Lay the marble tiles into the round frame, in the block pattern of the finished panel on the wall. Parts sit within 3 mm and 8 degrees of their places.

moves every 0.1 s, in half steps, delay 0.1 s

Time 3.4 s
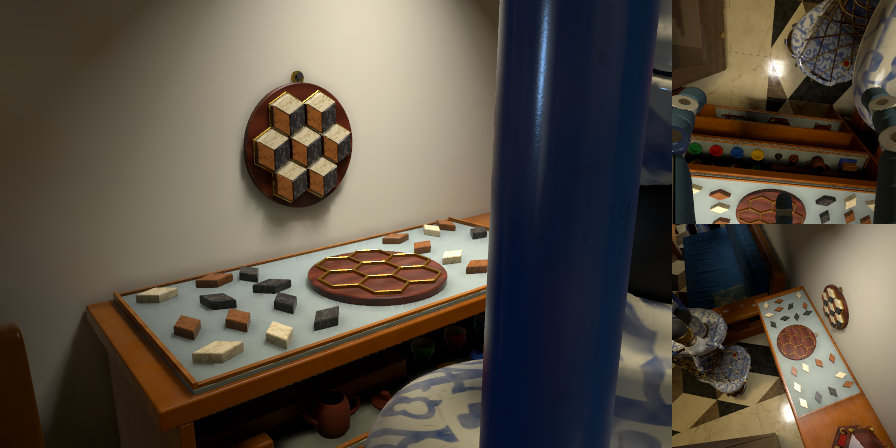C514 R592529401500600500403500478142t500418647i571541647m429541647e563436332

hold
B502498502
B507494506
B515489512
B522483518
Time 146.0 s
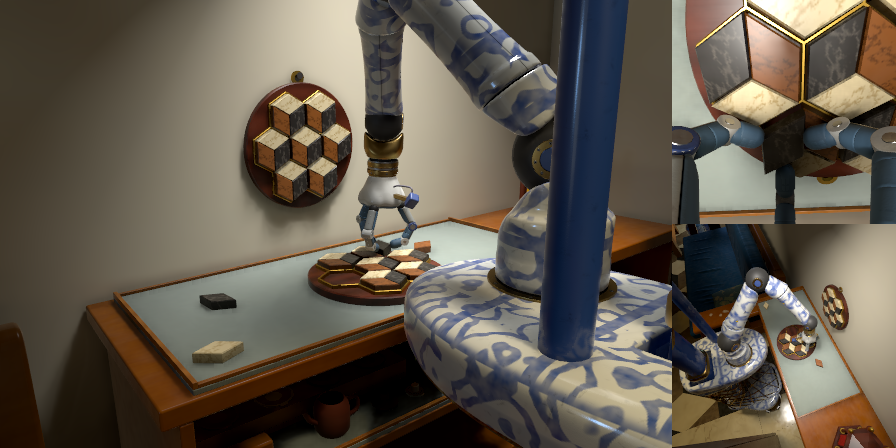C514 R521578518497600502400497494037t500473633i523513632m478514632e522458459

R498504499t500499500i500501500m499501500
Ri501501500
Rt500498500i502502500m498502500
R500498500t500496500i504502500m495503500
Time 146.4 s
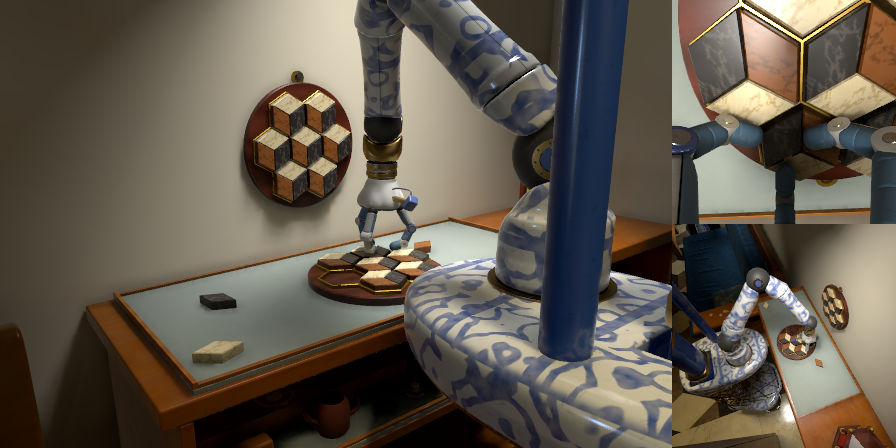C514 R521579518497600502400497494038t500472633i523514632m478514632e522459460

R500494500t500497500i504502500m495502500
R500484500
R500478500m498500500
R502484501
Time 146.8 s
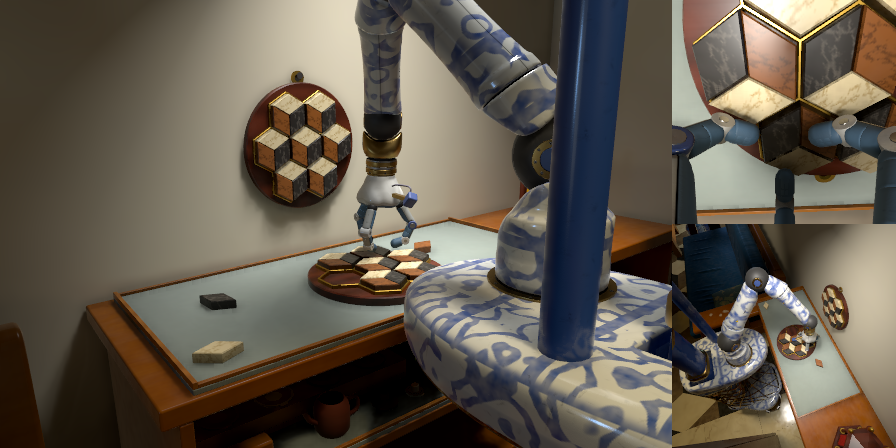C514 R521576518496600502400497494047t500468633i527516632m473516632e522458459

hold
hold
hold
R510494508500510500500
R522488520500520500500
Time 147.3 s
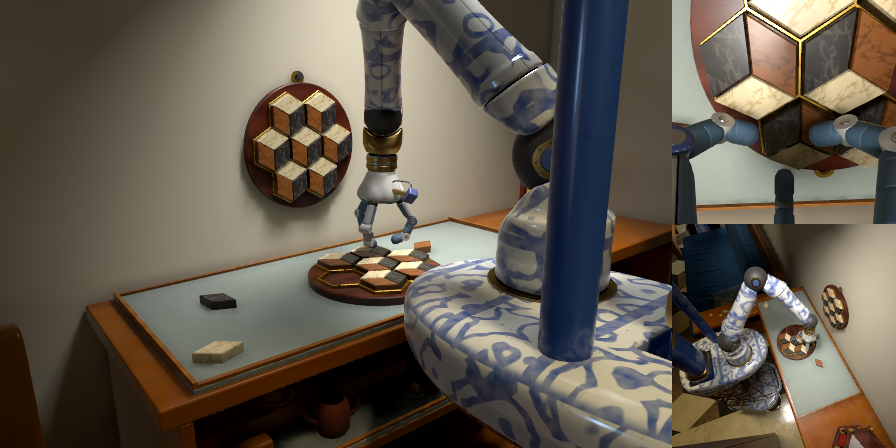C514 R521575518497600502400497494047t500468633i527516632m473516633e523457458

R536486534498528499500
R545488543499534497500
R551494545499536497500e495520528
R551496545498536499500
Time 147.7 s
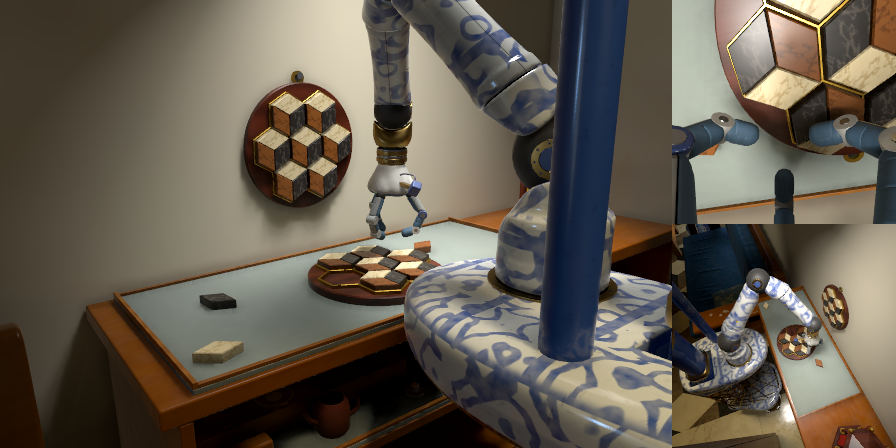C514 R528573525498600502401497514047t500468633i527516632m473516633e524459461

R551498545498536499500
R551502545499536497500
R546512541499534497500
R539520536498532499500
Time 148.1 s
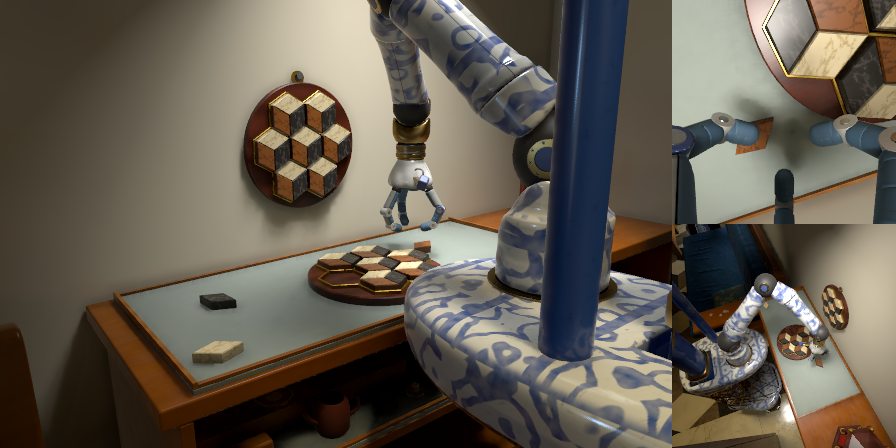C514 R539572535499600501409499540047t500468633i527516632m473516633e524464469

R528522527500526500500
R517520516500518500500e494524519
R508512506500510500500
R504504502
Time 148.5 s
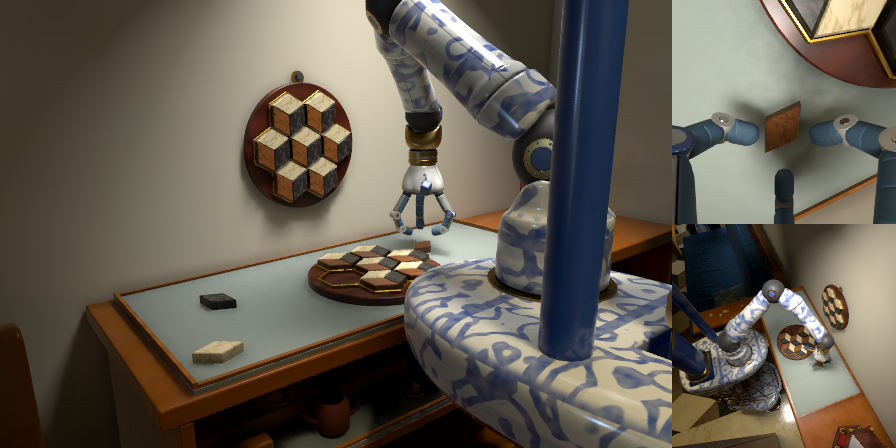C514 R546577540500600500418500558047t500468633i527516632m473516633e524470476

R502500501
hold
R498502499
R500514500500504500500
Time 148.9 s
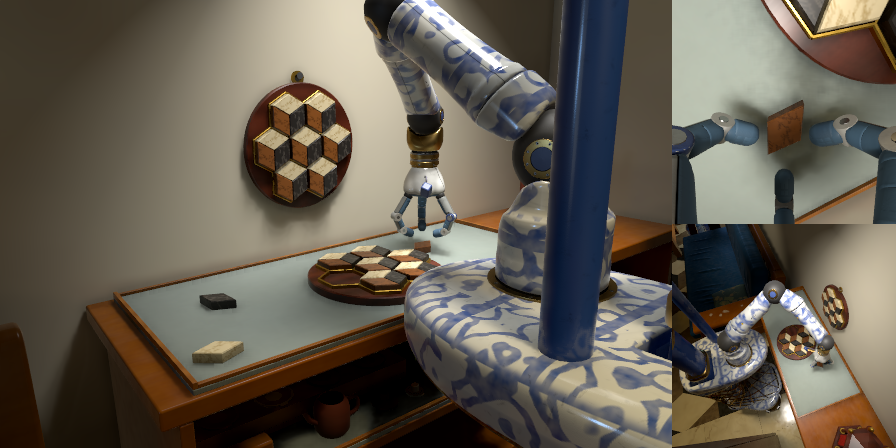C514 R546577541500600500419500559047t500468633i527516632m473516633e524470477

R500528500500506500500
R499534502
R500530500500502500500
R500520500
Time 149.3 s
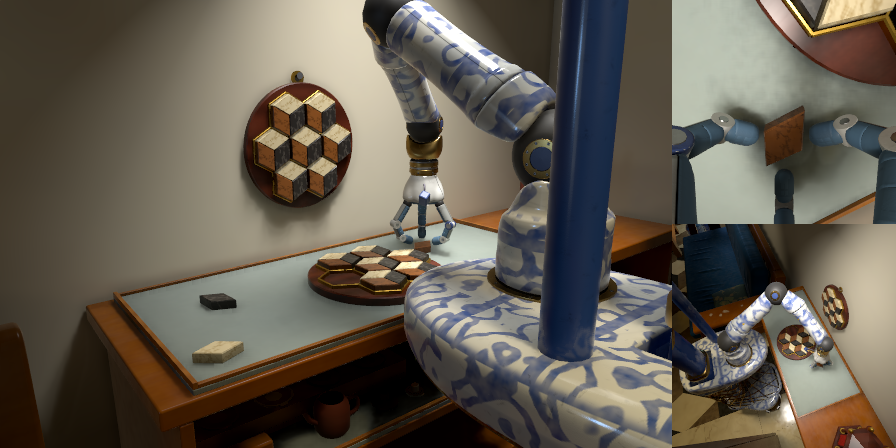C514 R546582541500600500421500561047t500468633i527516632m473516633e523473479

R501512498t500502499i498499500m502498500
Rt500504499i496497500m504497500
Rt500504500
Ri496498500m504498500
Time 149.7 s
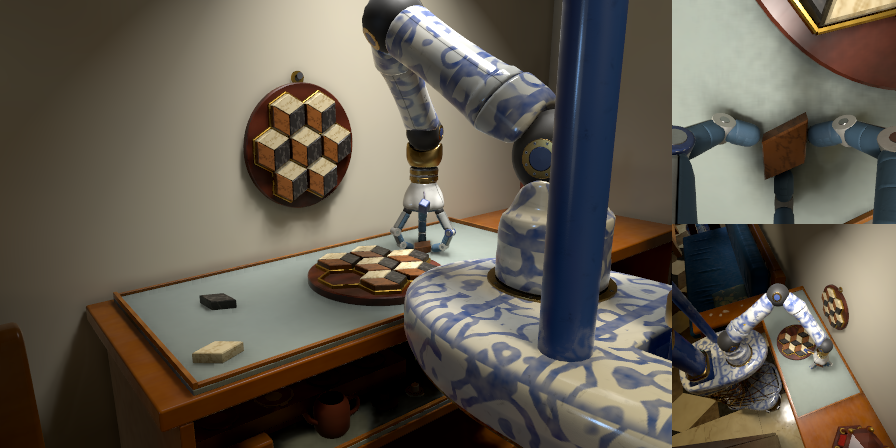C514 R546585541500600500421500561044t500470632i526515632m474515633e523474480

Rt500502500i498499500m504498500
Rt500503499i498499499m502499499
Rt500505498i496497497m504497497
hold
Ri496497498m504497498
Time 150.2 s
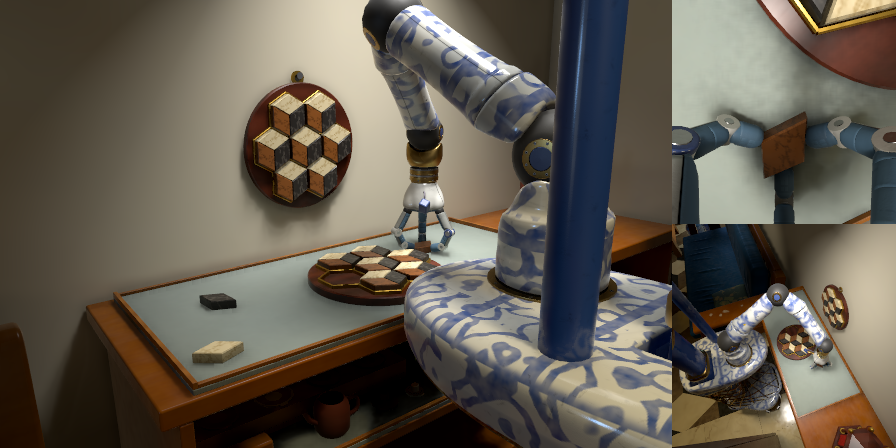C514 R546585541500600500421500561038t500473633i523514632m477514633e523474480

R500492500
R500484500
R497470497
R491460490500502500500
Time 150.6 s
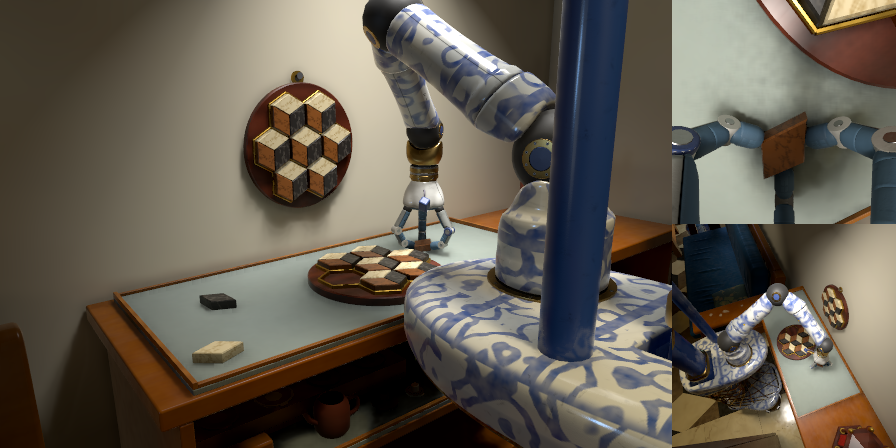C514 R546584541500600500421500561038t500473633i523514632m477514632e523473479

R480454474500514500500e484474461
R469456459501528498500
R455468442501540498500
R443478429498548499500
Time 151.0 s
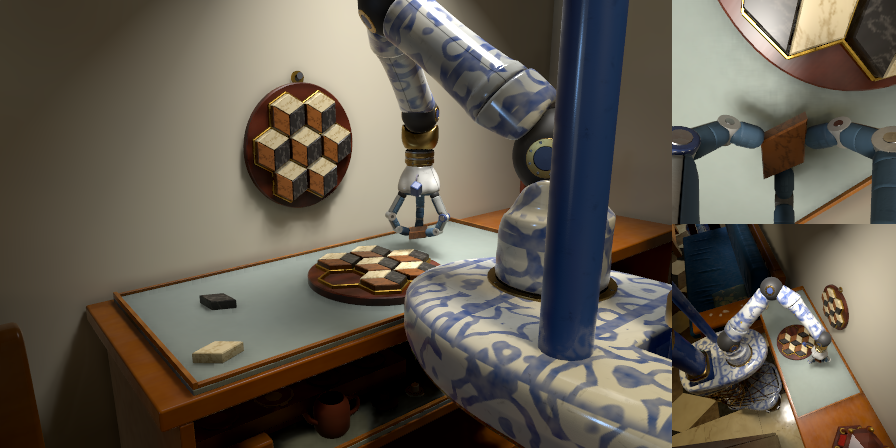C514 R542575536500600501428500569038t500473633i523514632m477514632e521468471

R440488421497550501500e465484423
R439496418500550500500e465490418
R438500420500550500500e468494420
R438500420498550499500e473496419
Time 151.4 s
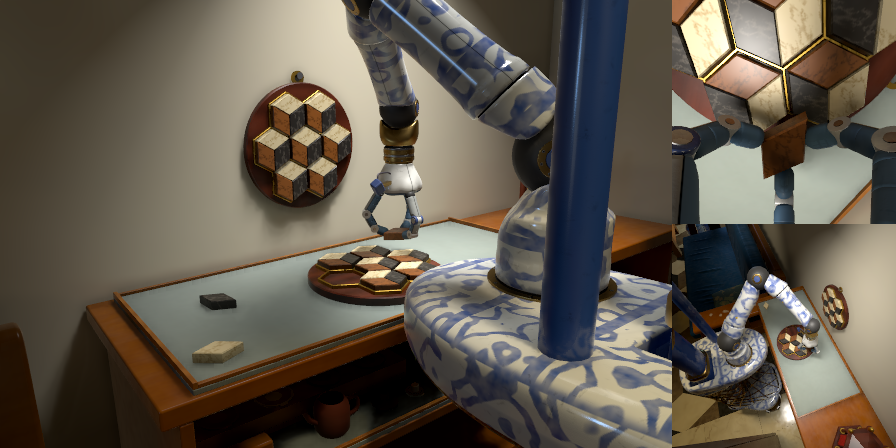C514 R531572521500600500453500588038t500473633i523514632m477514632e513463454

R438500420498550499500e475500418
R438500420499550502500e479502415
R439500418499550502500e483506415
R440500421498550499500e487508417
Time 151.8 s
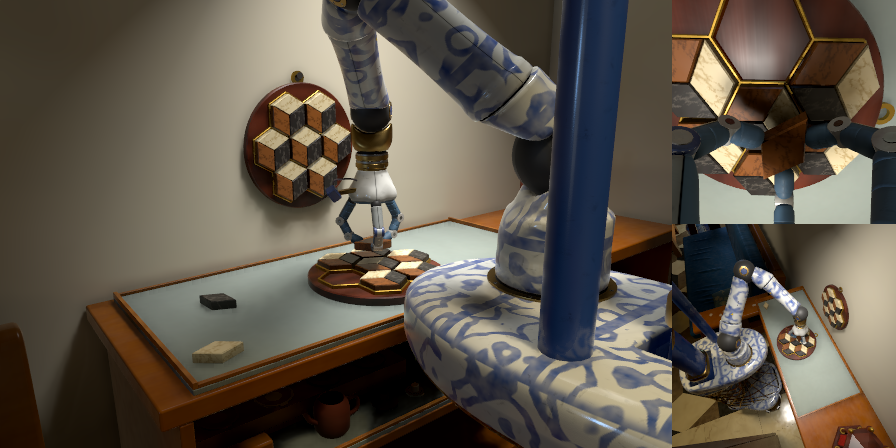C514 R516572502500600501494499600038t500473633i523514632m477514632e508463435

R446504428498548499500e488514424
R453510437499544502500e490518435
R465512453499536502500
R480512470500526500500
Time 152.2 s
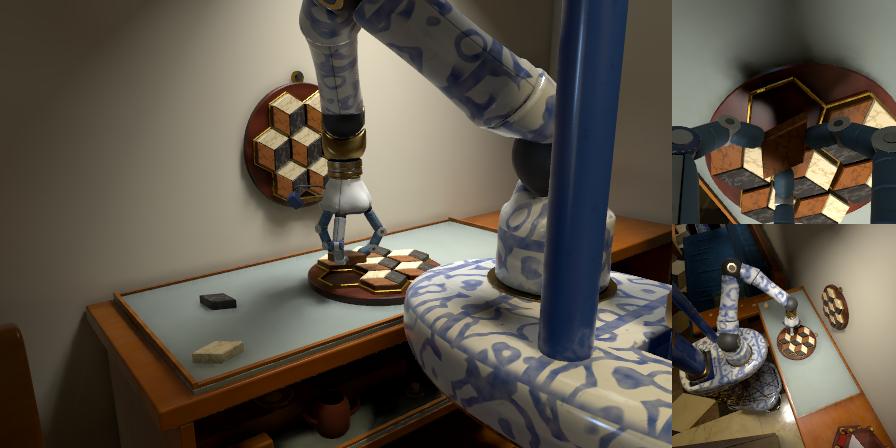C514 R504573486500600500529500596038t500473633i523514632m477514632e505466418

R490508487500514500500
R497502497
R500500500497500501500
hold
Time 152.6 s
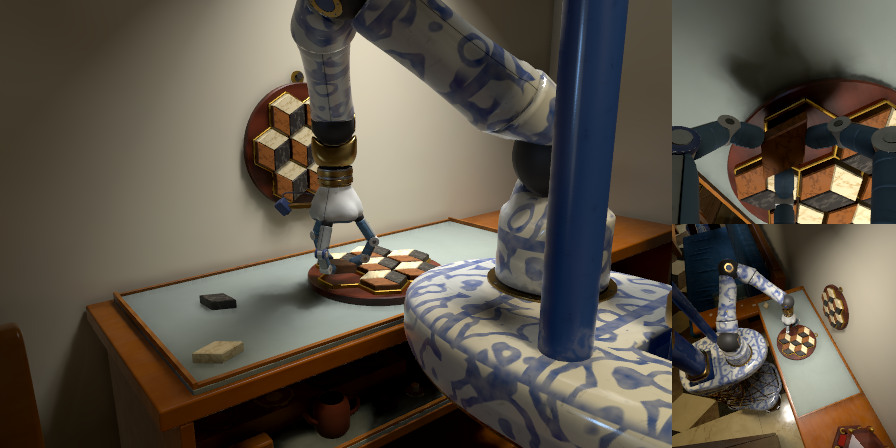C514 R501575482500600501541499591038t500473633i523514632m477514632e504468414

hold
R501510503501500503500
R501518507503502503500
R503518508
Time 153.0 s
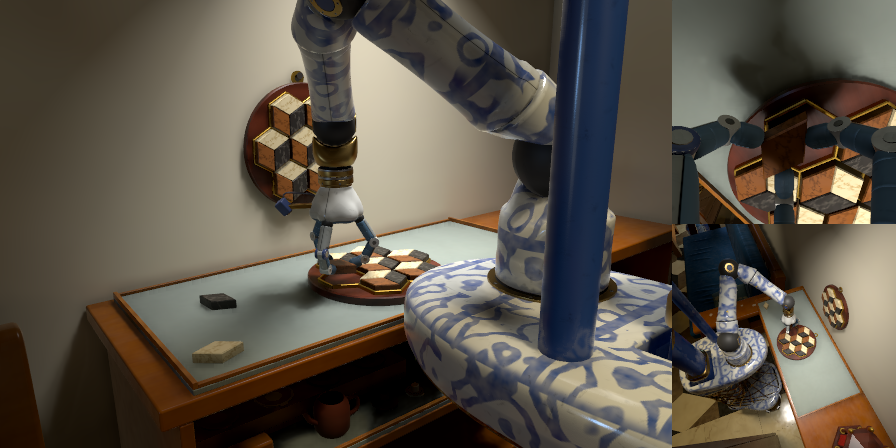C514 R501576482499600500541500591038t500473633i523514632m477514632e504468415

R502514501502500501500
R501510498
R500506500i497497499m503497499
R499504502t500501500i499499500m501499500
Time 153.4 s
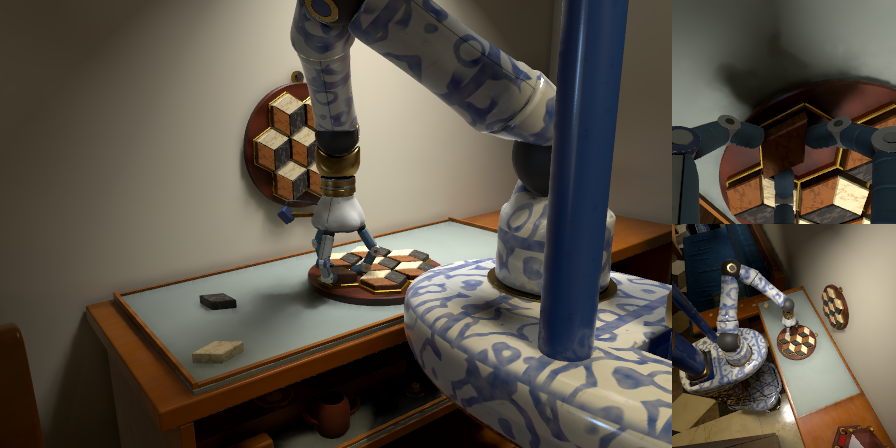C514 R501580483499600501541499591038t500473633i523514632m477514632e503469417

R500502500t500499500i501500500m499500500
Rt500498500i501501500m499501500
R500496500t500498500i502501500m498501500
R500480500t500498500i502501500m498501500
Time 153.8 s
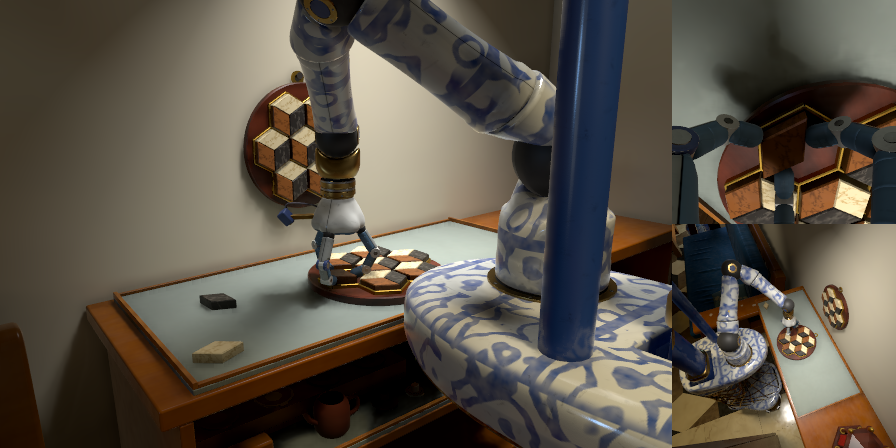C514 R501580483499600501541499591040t500471633i524514633m476514633e503469417

R500466500t500498500i503501500m497502500
R502474501t500498500
hold
hold
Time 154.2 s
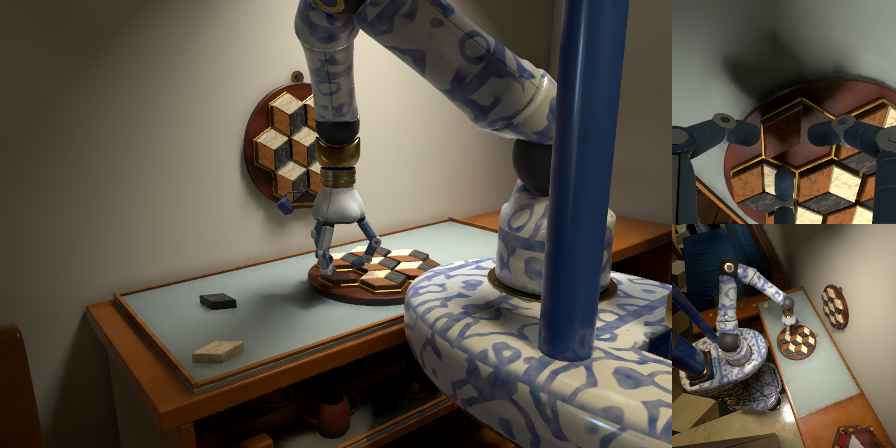C514 R501575483498600501541499591046t500469633i527515633m473516633e505467416

hold
R488494482500492500500
R473488461500482500500e514492462
R459484437500474500500e520492446
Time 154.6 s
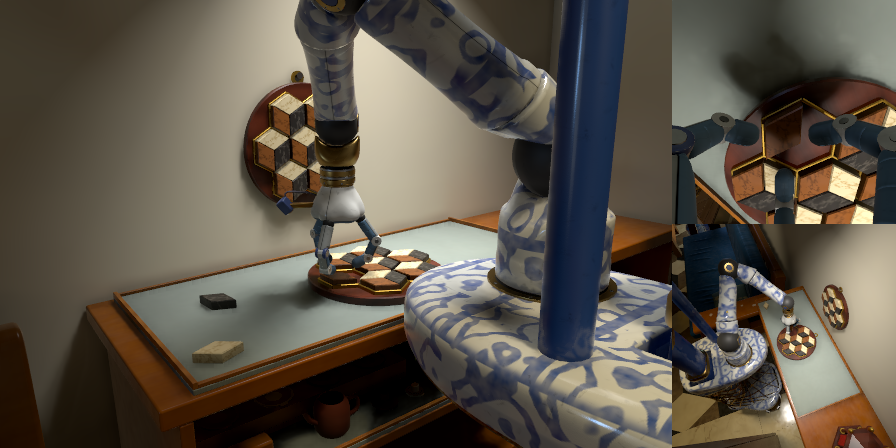C514 R500575482498600501539499592047t500469633i527516633m473516633e506466414

R447486424500468500500e525492439
R444492416498466499500e526494442
R444498416498468499500e523498449
R444500416498468499500e522500453
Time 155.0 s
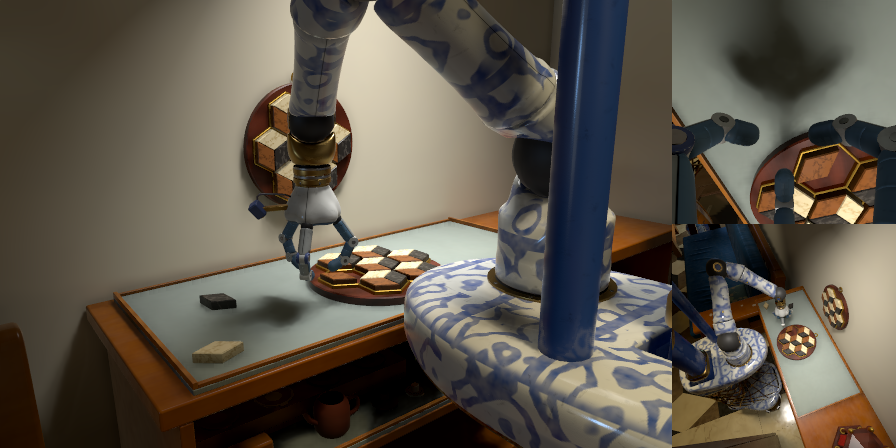C514 R490572467499600501518499598047t500469633i527516633m473516633e511465402

R442500415500466500500e520502456
R444500416500466500500e517506459
R446500417498466499500e515508463
R444500416498466499500e511510468
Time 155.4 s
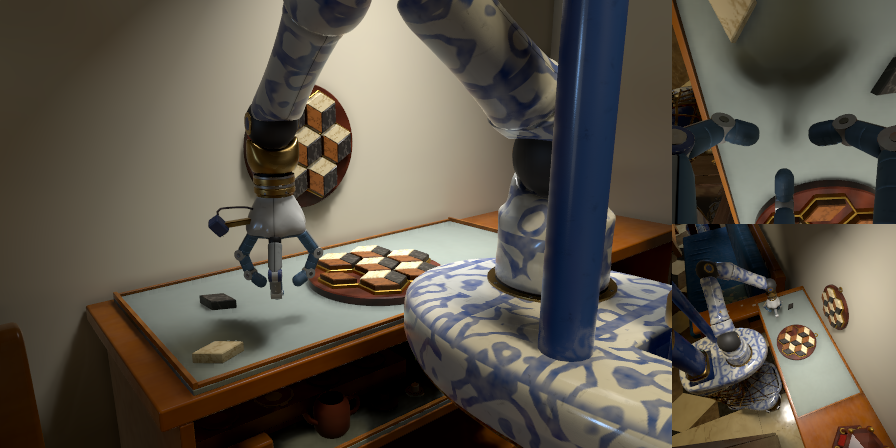C514 R477572449499600501493499600047t500469633i527515633m473516633e515465391

R444502416498468499500e508512471
R451508425498468499500e504516476
R459516437497470501500e497518481
R468520452499476502500e495516487
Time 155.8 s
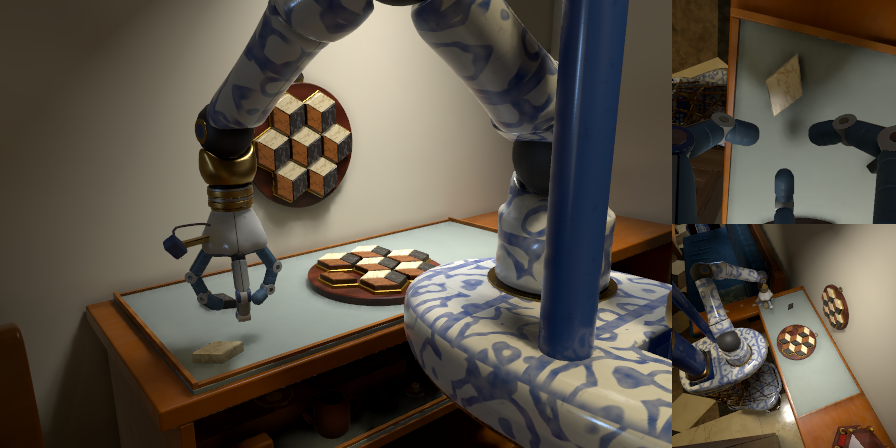C514 R467573433500600501472500596047t500469633i527515633m473516633e517469385

R478520469499484502500e494512493
R491512485
hold
R500498500500498500500
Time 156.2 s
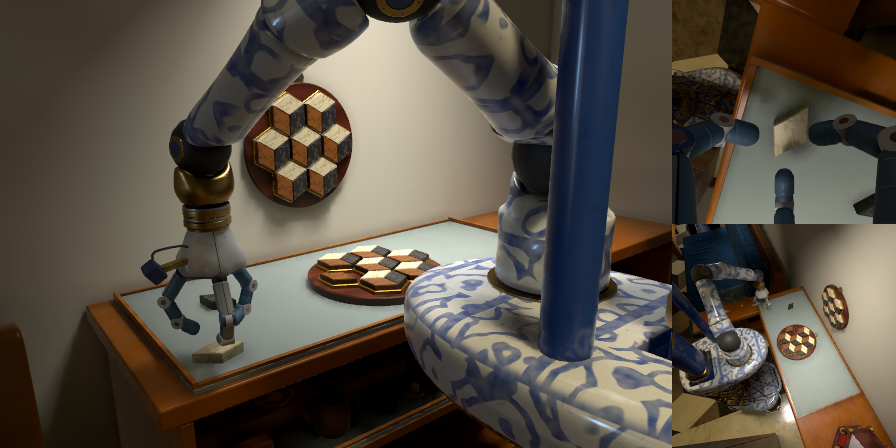C514 R460577424500600500457500590047t500469633i527515633m473516633e516472383

hold
hold
R499516508
R496532516
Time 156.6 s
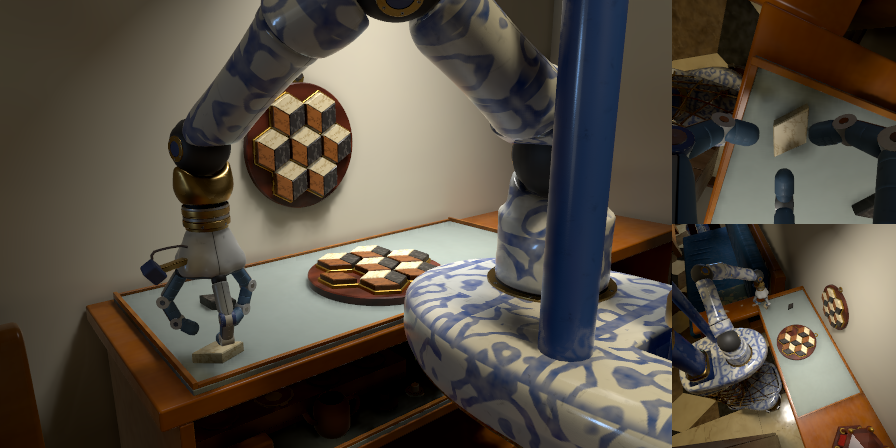C514 R460577424500600500456500590047t500469633i527515633m473516633e516472383

R495534513
R498528506
R502518501
R502512501
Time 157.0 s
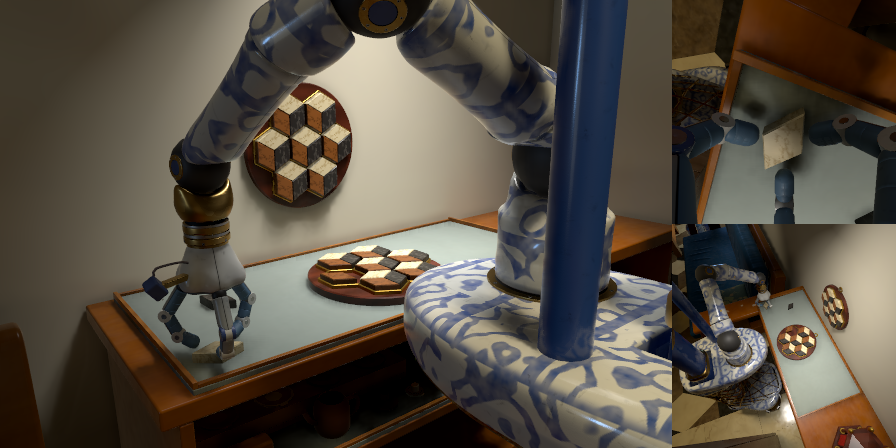C514 R459583426500600500456500590047t500469633i527515633m473516633e512475384

hold
hold
Rt500502500i497499500m502499500
Rt500504500i495498500m504497500
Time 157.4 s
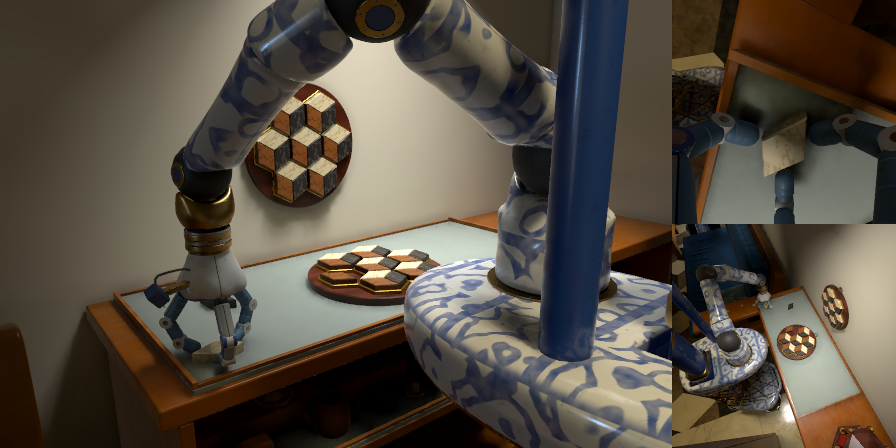C514 R459585427500600500456500590047t500469633i527515633m473516633e511476384

hold
Rt500503500i496497500m505497500
Ri500499500m505497500
Rt500503498i498498498m503498498
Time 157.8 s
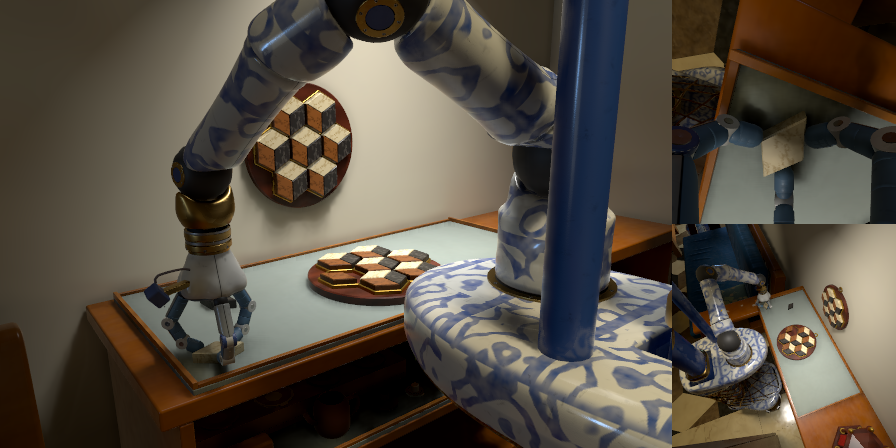C514 R459585427500600500456500590039t500472633i523514633m476514633e511476384

Rt500505498i495497497m504497497
hold
R500498500
R500492500
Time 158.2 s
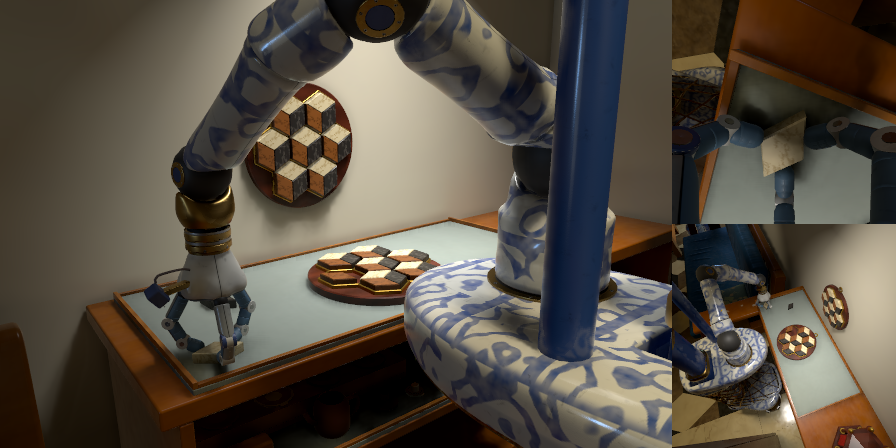C514 R459585427500600500456500590037t500473633i523514632m477514633e511476384

R500484500
R502470505
R507460514e514480504
R516454528500498500500e515474511
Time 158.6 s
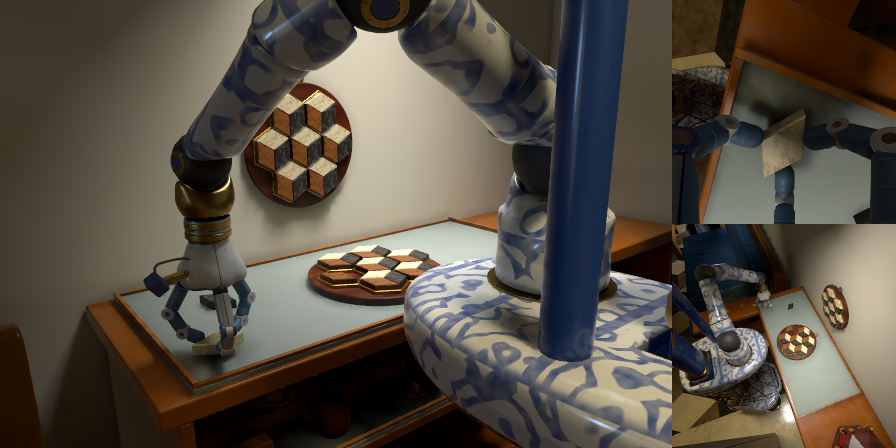C514 R460580427500600500456500590037t500473633i522514632m478514633e513474384

R527458546500496500500e513468521
R540470566500496500500e506468533
R550482583500494500500i498497499e499472543
R555492592500494500500e493476549
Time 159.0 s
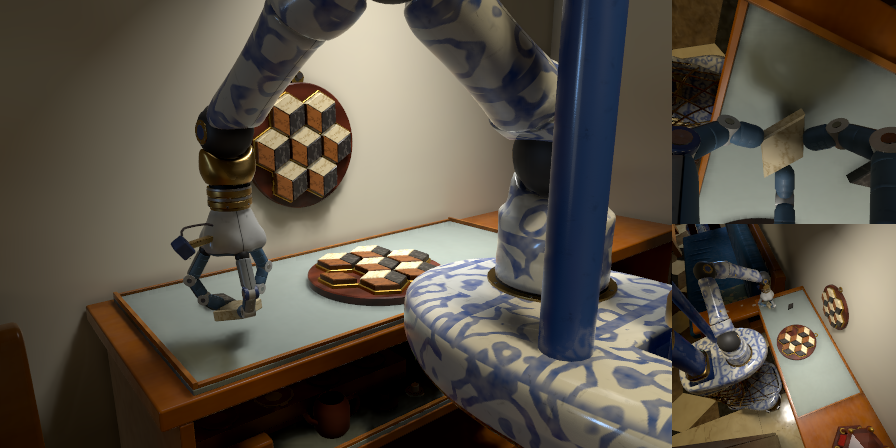C514 R467573438500600500453500588037t500473633i522514632m478514633e515467389

R554496594500494500500e489480552
R555498592501494498500
R556500590
R557500593501496498500
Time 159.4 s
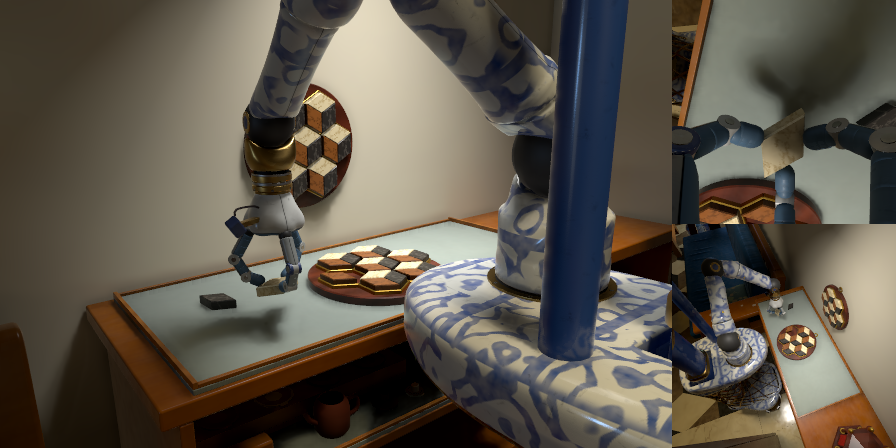C514 R477572456500600499450500586037t500473633i522514632m478514633e513462400

R555498592500494500500e488494560
R555498592502494501500t500504498i498496498m502496498
R554500589503494499500
R551504582501494498500
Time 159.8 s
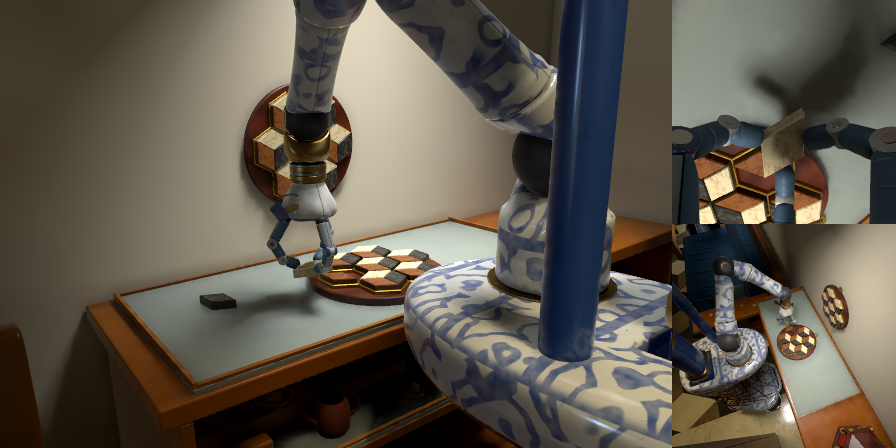C514 R490572475499600499446500584037t500473633i522514632m478514633e511460415

R543508570500496500500
R531508550502496501500e490508539
R521508533
R511504515
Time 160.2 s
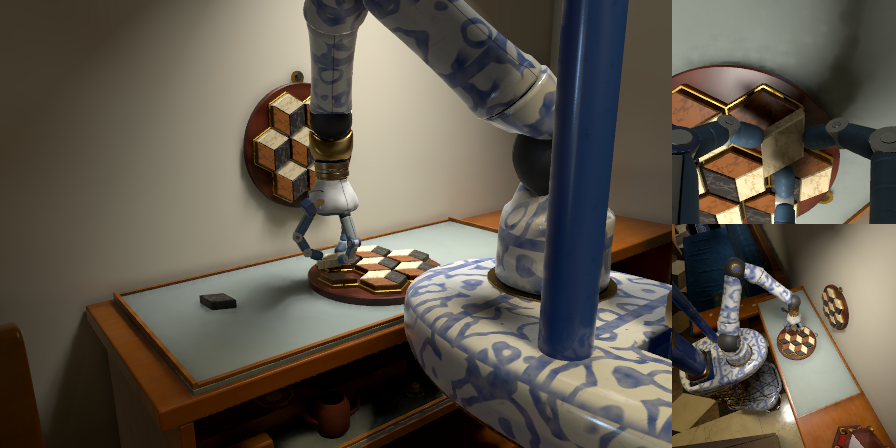C514 R499574491499600500443500582037t500473633i522513632m478514632e509461427

R504500506501500498500
hold
hold
R500500500
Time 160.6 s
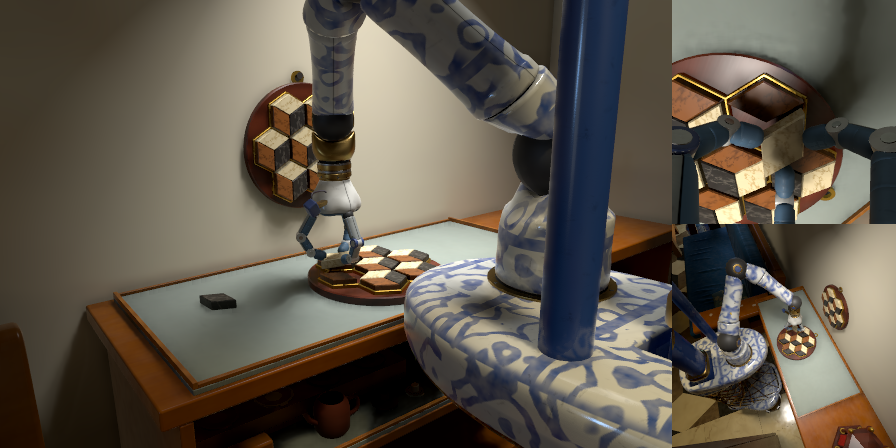C514 R500574492500600500443500582037t500473633i522513632m478514632e508462428

hold
R500500500500502504500
R503498503501506513500
R504502506503506514500
R503512503501504509500m501495499
